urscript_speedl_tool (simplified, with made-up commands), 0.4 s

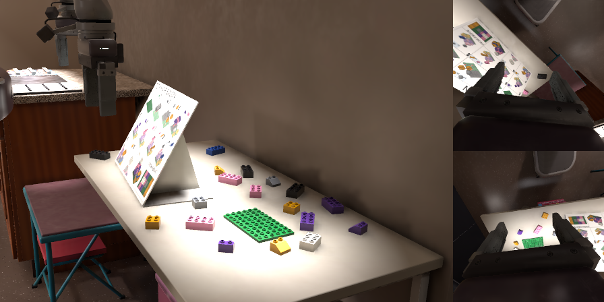R -238 171 926, 0 100 0, -49 0 87, 94. L -408 137 1366, 1 100 0, -86 1 50, 94. Base. Camera 481, 0 27 96, 100 -2 0

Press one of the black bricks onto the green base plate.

right: speedl(in_tool([-0.001, 0.000, 0.000, 0.00, 0.00, 0.00]), a=5)
right: rq_move(0)
left: speedl(in_tool([-0.001, 0.000, 0.000, 0.00, 0.00, 0.00]), a=5)
left: rq_move(0)
set_base([0.245, -0.133, -0.001])
